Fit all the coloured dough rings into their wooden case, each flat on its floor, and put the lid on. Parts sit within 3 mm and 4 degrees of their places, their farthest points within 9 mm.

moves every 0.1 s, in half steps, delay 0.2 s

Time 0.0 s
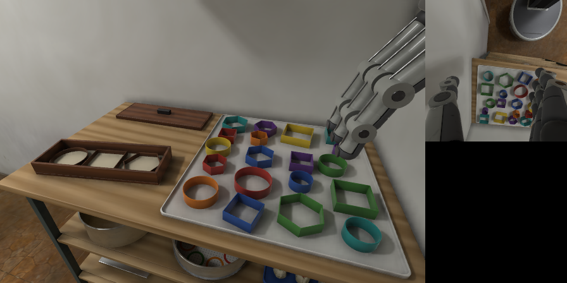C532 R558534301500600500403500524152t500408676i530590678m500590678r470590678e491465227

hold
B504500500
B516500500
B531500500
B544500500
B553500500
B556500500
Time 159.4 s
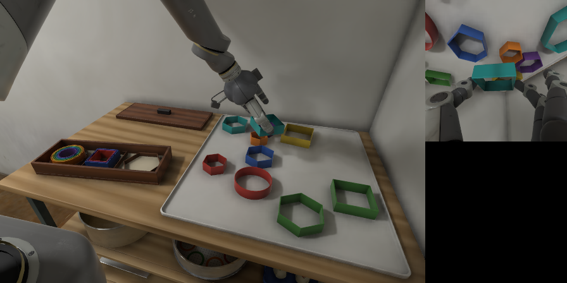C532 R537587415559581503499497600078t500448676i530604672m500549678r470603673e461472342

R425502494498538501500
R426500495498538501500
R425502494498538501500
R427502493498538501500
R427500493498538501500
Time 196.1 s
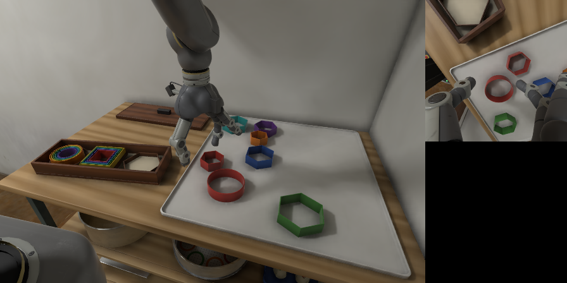C532 R491587377501600501568498573091t500442676i530624657m500556678r470621660e457450312

R532494479500488500500
R550516470500480500500
R559536465500476500500
R553546468500478500500
R541548475502482499500
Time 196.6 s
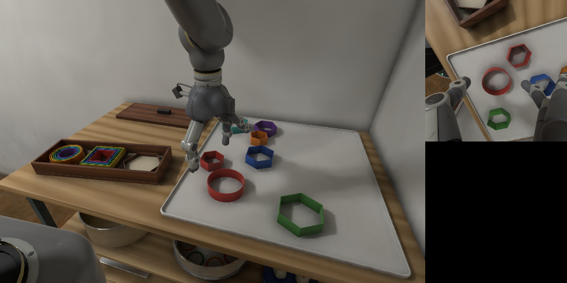C532 R499588372501600502559498581109t500433676i530624657m500565678r470624658e460450310

R524538485501488497500
R511526495
R502514499
R500504500500500500500
hold
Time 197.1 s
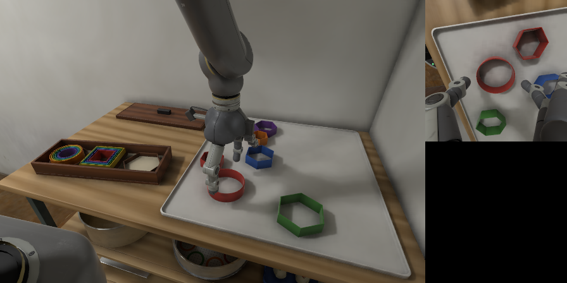C532 R507598367502600502549497587110t500433676i530624657m500566678r470624658e468454313

hold
R500508500t500501500m500499500
R500516500t500504500m500497500r500500499
R500522500t500506500i500496503m500493500r500496503
R499526498t500501500i500500499m500499500r500501499
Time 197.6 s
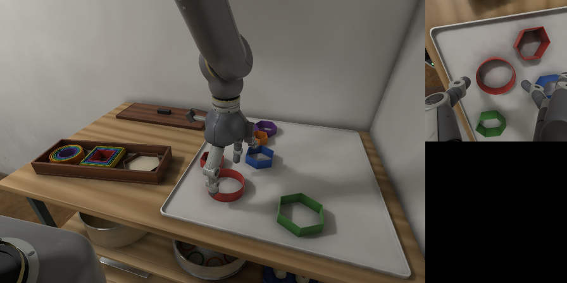C532 R507599367502600502548497587109t500433676i530624657m500565678r470624658e469454314

R499524498t500499500i500501499r500503497
R500518500t500497500r500503497
Rr500505496
R500502500
Rr500508493
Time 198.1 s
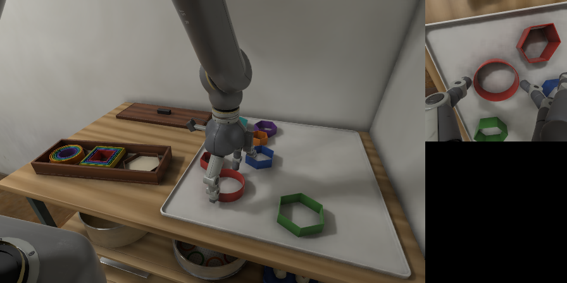C532 R507605367501600502548498587106t500434676i530625657m500563678r470619662e471457317

Rt500506500m500492500r500504496
Rm500491500
Rt500505500m500496500
Rt500499500r500501499
Rt500501500i500498502m500496500r500499501
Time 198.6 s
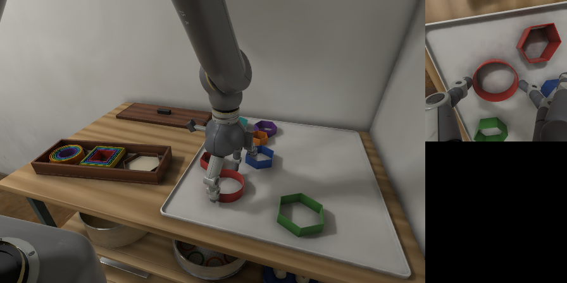C532 R507605367502600502548497587097t500437676i530625657m500558678r470624658e471457317

Rt500502500i500494505m500492500r500494505
R500494500t500504500i500493506r500493506
R500482500t500505500i500492506m500492500r500492506
R498464501t500506500i500492506r500492506
R492446502i500492506r500492506
R472440507500496500500i500492505r500492505
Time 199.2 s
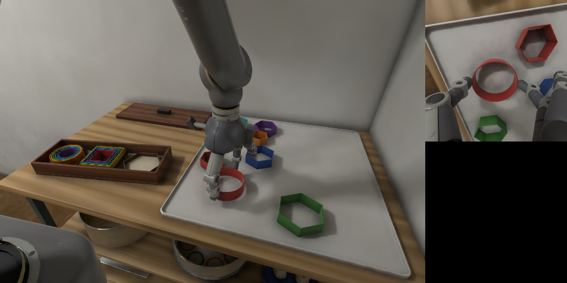C532 R507602367502600502548497587096t500437676i530617663m500556678r470617663e470456316

R438448516500488500500i500493505r500492505
R413462524500480500500i500495503r500493505
R404476527498474501500i500495503r500494503
R401484526498472501500
R399490527500470500500
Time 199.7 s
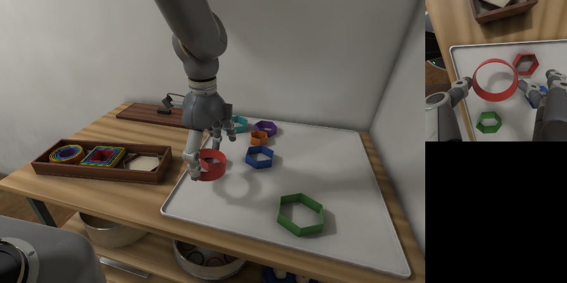C532 R492589371502600503538497592096t500438676i530607670m500556678r470606671e460449309

R399492527500470500500
R399496527499470503500
R399496527499470503500
R401496526500470500500i500498501
R399496527500470500500
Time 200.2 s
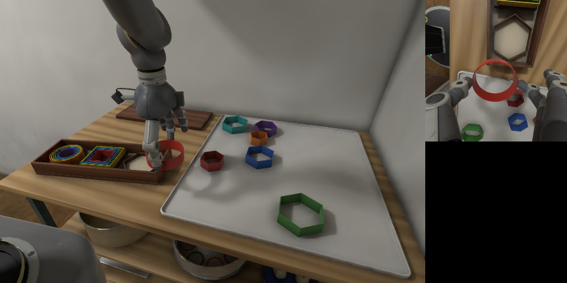C532 R464587379501600502511498599096t500438676i530604672m500556678r470602672e451447309

R399498527501470502500
R402500528501470502500
R399500527501468502500
R397500528501468502500
R399502527500470500500
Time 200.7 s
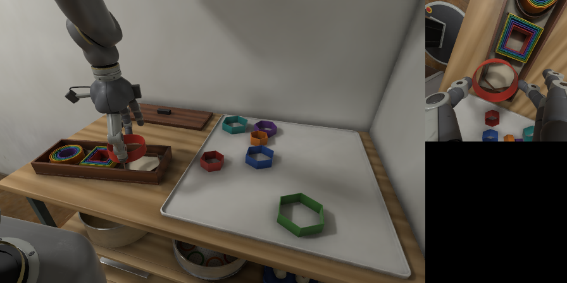C532 R436586386500600503481497598096t500438676i530603673m500556678r470602672e445448313

R401502526500470500500
R399504527501470502500
R400504529501472502500
R401506526500472500500
R405512526501476502500e478528545
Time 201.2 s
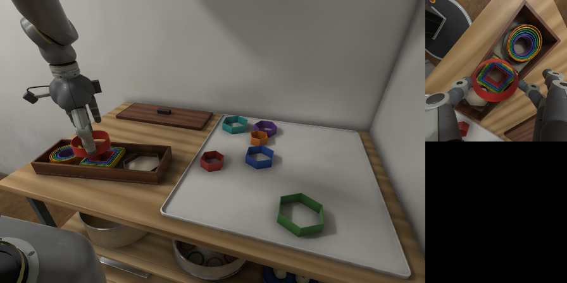C532 R408587394499600502454498589096t500438676i530603673m500556678r470602672e438452322

R415518523501484502500
R437520517
R466522508500498500500
R487518502
R498508501
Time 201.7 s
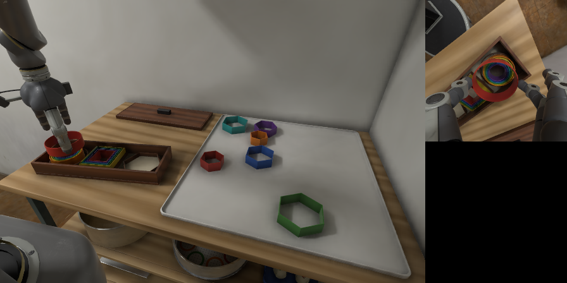C532 R386591399499600502440498580096t500438676i530603673m500556678r470602672e430460334

R500502500501500502500
hold
hold
R499502503
R497506504500502500500
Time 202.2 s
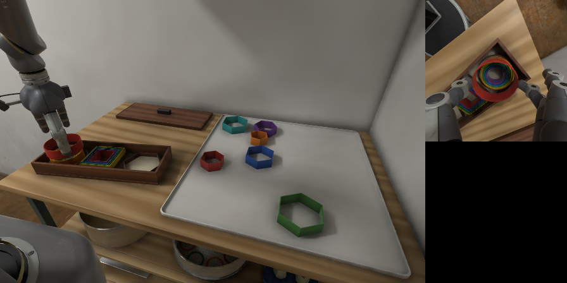C532 R385593400499600502440498580096t500438676i530603673m500556678r470602672e430461335

R496512505
R496514502500502500500
R498516501
R500520500
R502518499
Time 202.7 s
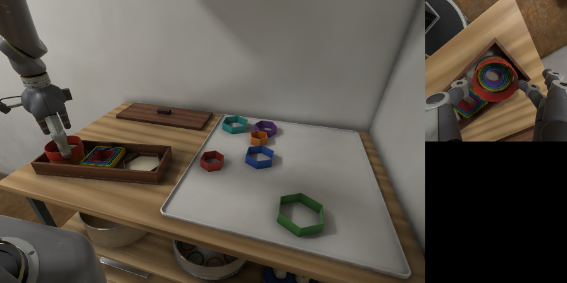C532 R385596401499600502441498581096t500438676i530603673m500556678r470602672e429463337

R502514499
R502508499
R504502498
R505500497
R505498497
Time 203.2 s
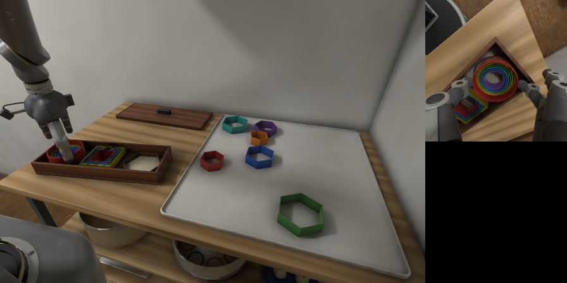C532 R385600400499600502441498581096t500438676i530603673m500556678r470602672e428465339

hold
R500500500
R498506501
R500510500
R500512500
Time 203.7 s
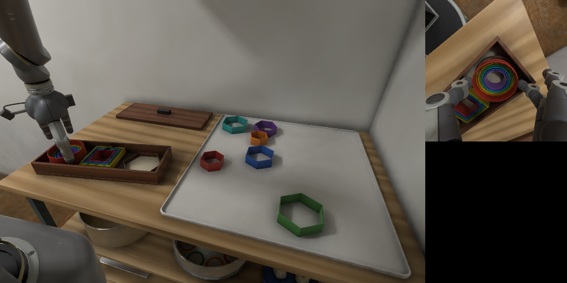C532 R385600400499600502441498581096t500438676i530603673m500556678r470602672e428465339

R500512500
R500512500
R500512500
hold
hold
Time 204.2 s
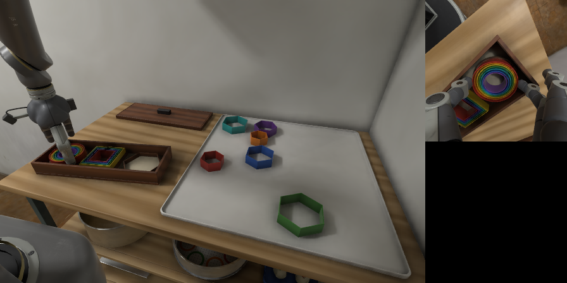C532 R385603400499600502441498581096t500438676i530603673m500556678r470602672e428466340

hold
R500492500
R500486500
R500482500
R502482499
hold
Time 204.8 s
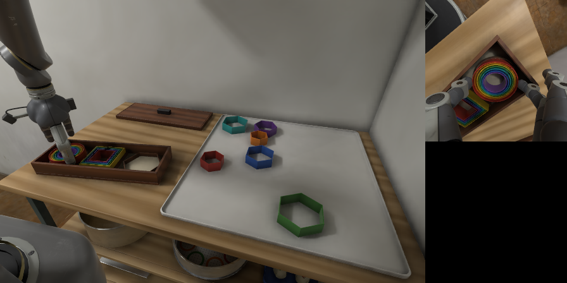C532 R385602400499600502441498581095t500438676i530603673m500556678r470602672e428465340

R504498498
R504500500
R504500500
R502500499
R498500501
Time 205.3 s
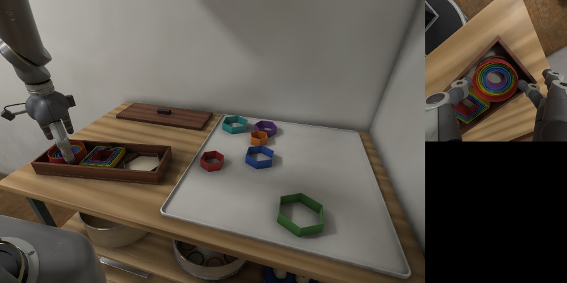C532 R386600400499600502441498581095t500438676i530603673m500556678r470602672e429464339

R495500503
hold
hold
hold
R499506498
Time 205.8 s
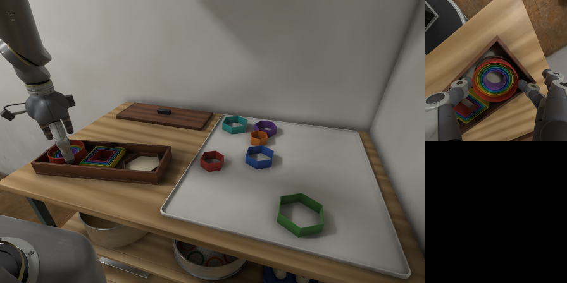C532 R385600400499600502441498581095t500438676i530603673m500556678r470602672e428465339

R499514498
R500518500
R500518500
hold
R500502500
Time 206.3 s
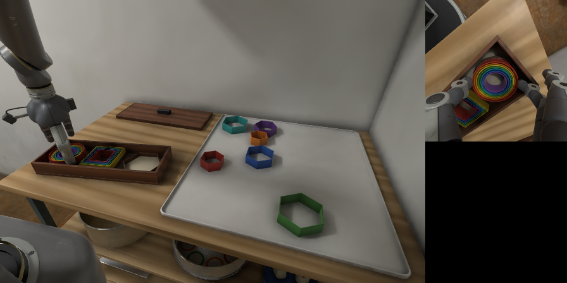C532 R385603400499600502441498581095t500438676i530603673m500556678r470602672e428466340

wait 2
Rt500504500m500494500
Rt500501500m500498500
Rt500499500m500501500
Rt500498500m500502500
Rt500496500m500503500
Rm500503500
Ri500501499m500503500r500501499
Rt500499500i500511493m500503500r500511494
Rt500501500i500516490r500513492
Ri500517488r500517489
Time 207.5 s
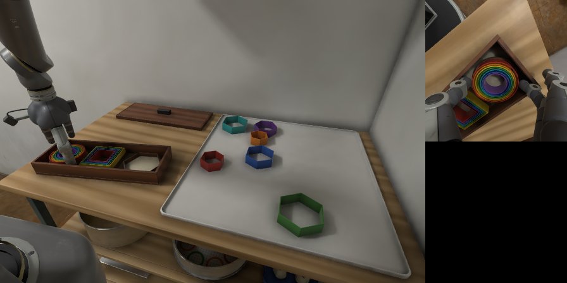C532 R385604400499600502441498581103t500434676i530602673m500560678r470602672e428466341

R500498500i500512491r500512492
R500486500i500507494r500509493
R502472499t500505500i500505496m500496500r500506495
R514454502t500512500m500488500r500503497
R531444504t500512500
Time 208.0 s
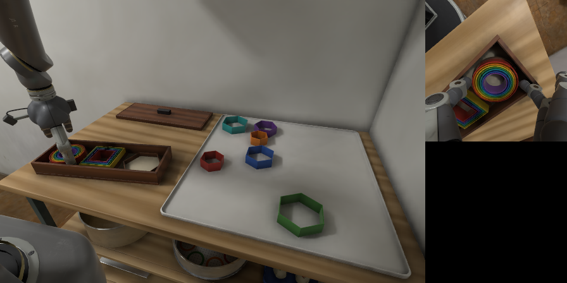C532 R385603400499600502441498581104t500435676i530622659m500562678r470622660e428466340

R564450510500502500500m500488500
R590466514500504500500t500506500m500495500
R603480517500506500500t500504500m500495500
R603488517500506500500m500495500
R604490519500506500500t500504500
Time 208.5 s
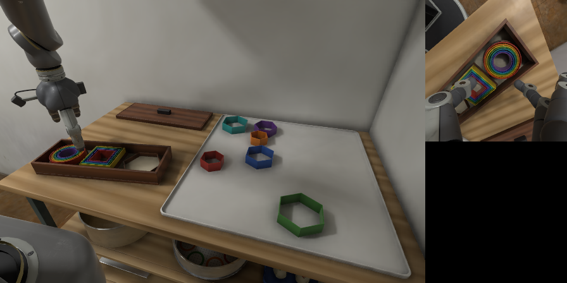C532 R398591402499600503442497582079t500446676i530625657m500549678r470624657e435459333

R606494518500506500500t500505500
R608496517499506498500t500505500
R606496518499506498500t500502500m500496500r500499501
R604498519500506500500t500504500i500496503m500492499r500495504
R605500516500506500500t500502500i500500499m500500499r500501500
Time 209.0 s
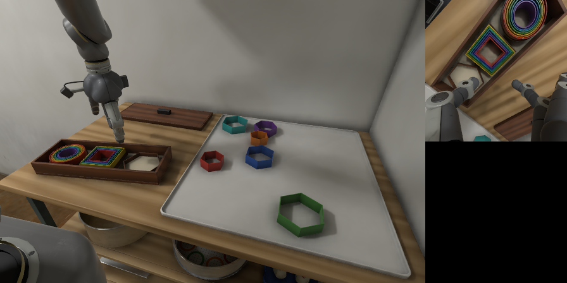C532 R428588407499600503447497585069t500452676i530625657m500544678r470624657e447458330

R608500517500506500500i500501499m500502500r500501499
R606498518499506498500
R606500518499506498500
R606500518500506500500m500501500
R605502516500506500500
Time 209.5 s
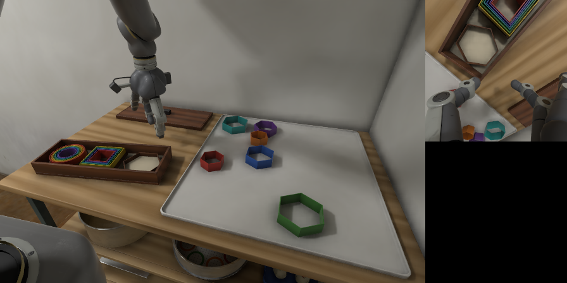C532 R460588412499600502452498588066t500454676i530625657m500543678r470624657e460461331

R606502518502506499500
R604502519502506499500
R606502518500506500500e548532509
R605504516499506498500e548536511
R605506516499506498500
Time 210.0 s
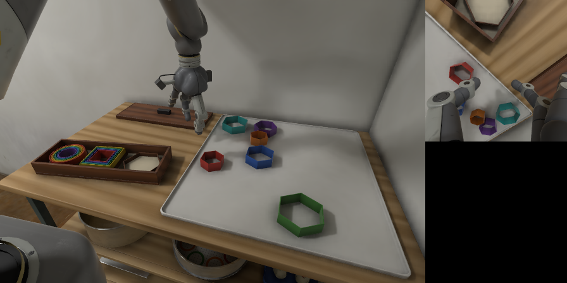C532 R486588417499600503457497590066t500454676i530625657m500544678r470624657e470467333

R603506517502506499500
R606508518502506499500
R606510518
R601514518500504500500
R591522516
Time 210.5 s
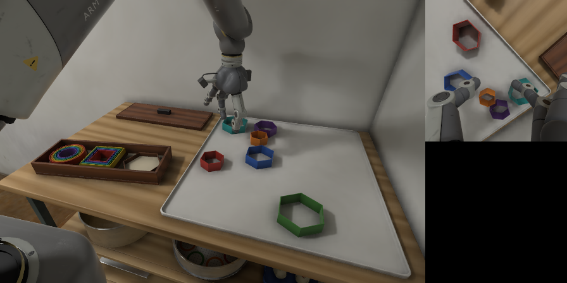C532 R518590422499600502462498593066t500454676i530625657m500544678r470624657e485482338

R579528513502502499500
R549530508
R521526502
R504514500501500497500
hold
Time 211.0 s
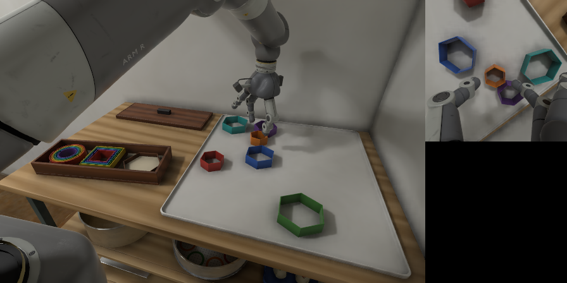C532 R538596425498600502464497593066t500454676i530625657m500544678r470624657e492495342

hold
hold
hold
R500508500t500502500i500499501m500497500r500499501
R500516500t500505499i500495504m500493499r500496504
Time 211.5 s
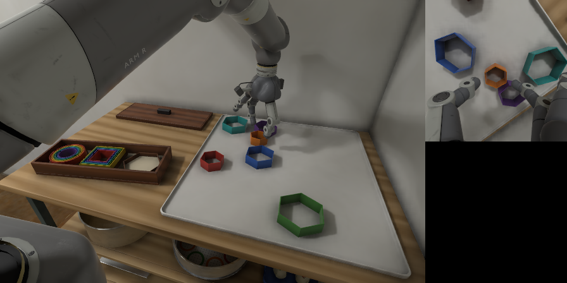C532 R538598425499600502464497593066t500454676i530625657m500544678r470624657e493496343

R500524500t500502500i500499500m500497500r500500501
R500526500i500501499m500501500r500501499
R500524500t500499500
R500518500r500502498
R498510501t500499500r500503497
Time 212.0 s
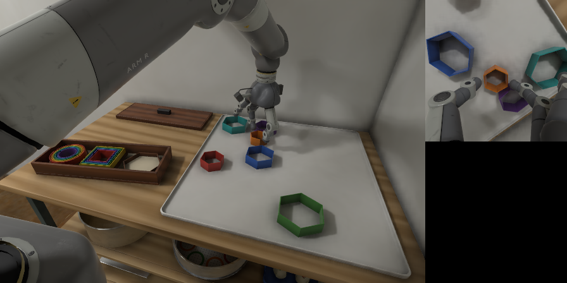C532 R538603425499600502464498593061t500456676i530624657m500541678r470623659e493498343

Rr500503497
Rr500504496
Rt500504500m500496500r500504497
Rt500505500m500490500
Rm500495500
Rt500505500m500495500
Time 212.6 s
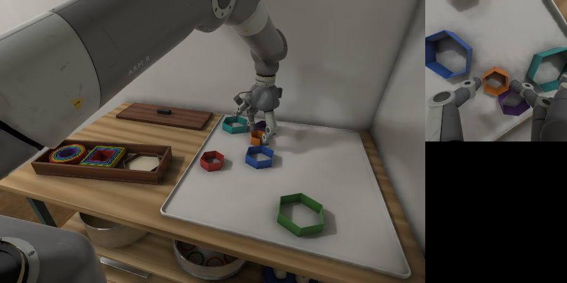C532 R538605425499600502464498593062t500456676i530625657m500542678r470621660e493499344

Rt500501500m500498500
Rt500504500i500495504m500493499r500496504
R500498500t500503499i500493506r500493506
R500488500t500505499i500493506m500492498r500493506
R500474500i500492506r500492506
R496454497i500492506r500492506
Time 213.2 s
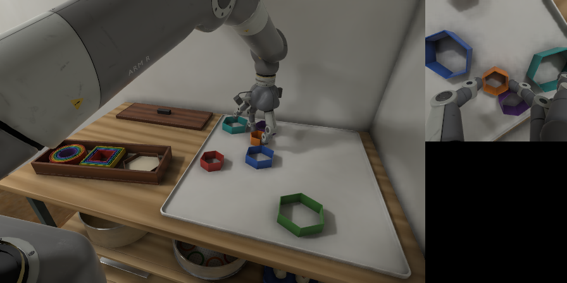C532 R538605425499600502464497593053t500460676i530621660m500536678r470622660e493499344

R488442495i500492506m500493499r500492506
R461442486500506500500i500492505r500492505
R432450477500512500500i500493504
R414464468500516500500
R407478464498518501500i500495503r500496502
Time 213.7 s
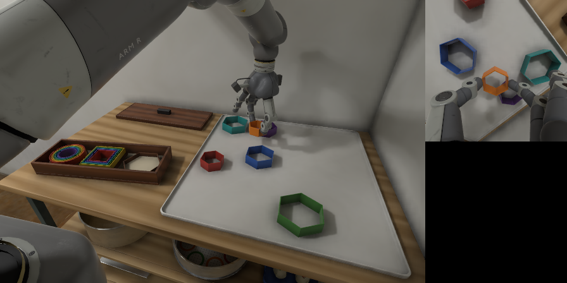C532 R534593424499600503466497594052t500460676i530610668m500536678r470610668e490490341

R405488463498520501500
R403492464498520501500
R403494464498520501500
R404494466499520503500
R404496466499520503500
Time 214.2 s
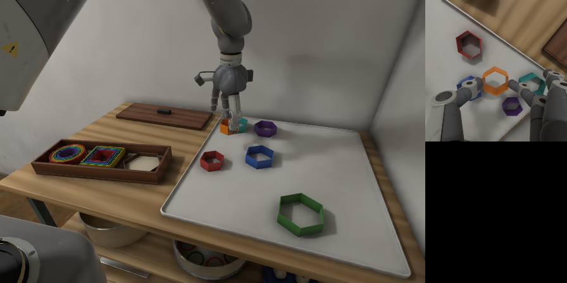C532 R509587415501600503483497598052t500460676i530603672m500535678r470604671e477470332

R403498464498520501500
R403500464500518500500
R404500466500520500500
R405500463498520501500
R403502464498520501500
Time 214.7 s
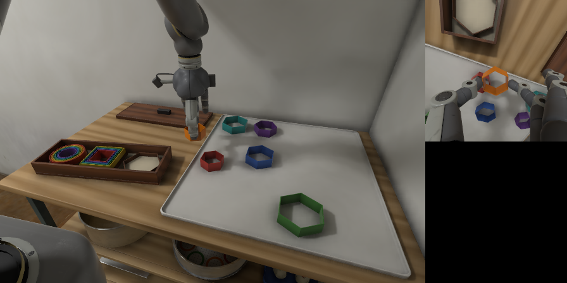C532 R482586405501600503502497600052t500460676i530603673m500535678r470604672e462459326

R404506466499520503500
R406510465499518503500
R415516470500512500500
R428520474500508500500
R455522483
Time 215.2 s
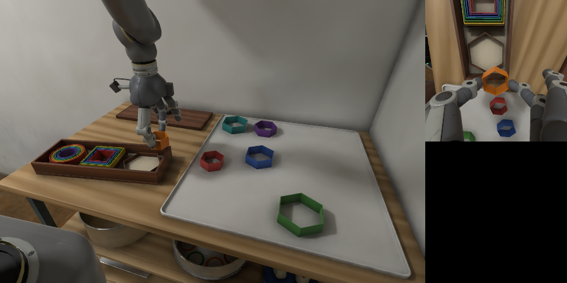C532 R453588394501600503522497597052t500460676i530602673m500535678r470604672e448452320

R480522492e504506512
R495516498e509506509
hold
hold
hold
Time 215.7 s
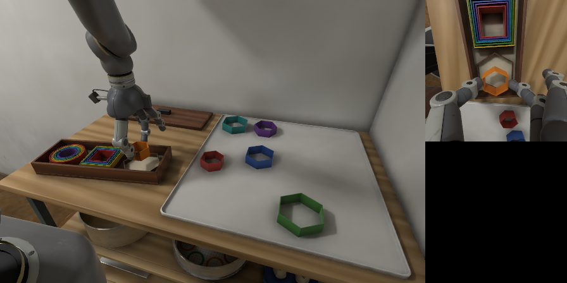C532 R445593391501600503525497597052t500460676i530602673m500535678r470604672e447452321

R501504502
R502510504
R501514502
R503516501
R502518499
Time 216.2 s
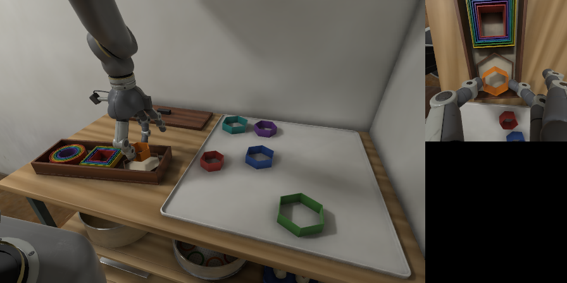C532 R445594391501600503524497597052t500460676i530602673m500535678r470604672e447453322

R500518500
R500522500
R500528500
R500526500
R500520500
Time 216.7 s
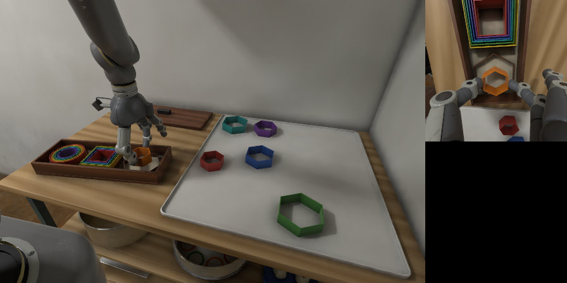C532 R445599392501600503524497597052t500460676i530602673m500535678r470604672e447455326

hold
R500502500
hold
hold
Rt500502500m500496500
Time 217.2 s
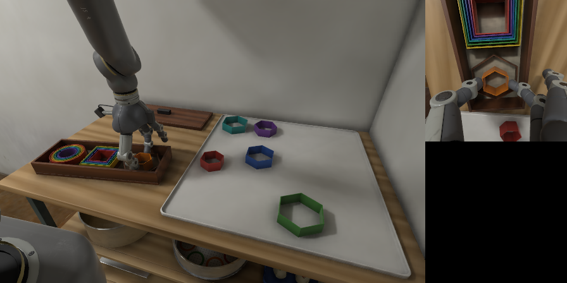C532 R445604392501600503524497597054t500459676i530602673m500537678r470604672e448457329

Rt500501500m500499500
Rt500498500m500501500
Rt500497500m500503500
Rt500496500m500503500
Rm500503500
Rt500499500i500508495m500503500r500508495
Ri500515490r500513491
R500494500i500516489r500514491
R500484500m500502500r500510493
R502466499t500494500i500507494m500507500r500507495
R506446499500504500500i500506496r500505496
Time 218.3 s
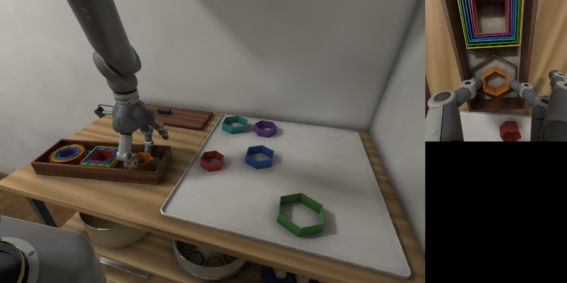C532 R445603392501600503524497597061t500456676i530614665m500540678r470615665e448457328

R528438502500512500500i500505496r500505496
R561448505498522501500
R587466507498528501500r500502498
R598482511500532500500i500501499
R598494508500534500500
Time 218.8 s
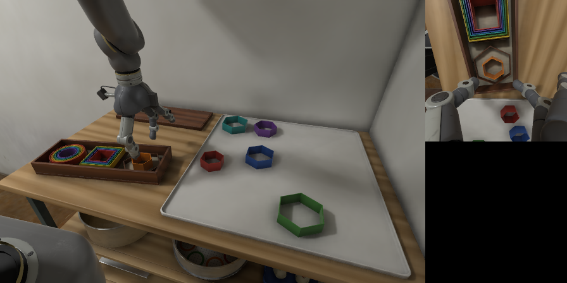C532 R452590392501600503533497594072t500451676i530623658m500547678r470624658e448452320

R598502508500532500500r500503497
R601508509500532500500
R600514507499532498500
R591522507501528497500
R573534506502524499500
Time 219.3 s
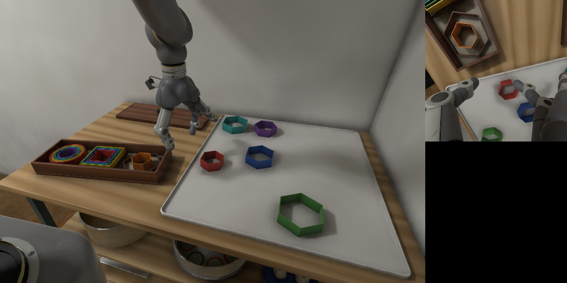C532 R479589394501600502560498580073t500451676i530624657m500547678r470622660e456455322

R548540502500516500500
R521534502
R505520502501502497500
R500506500
R499502498
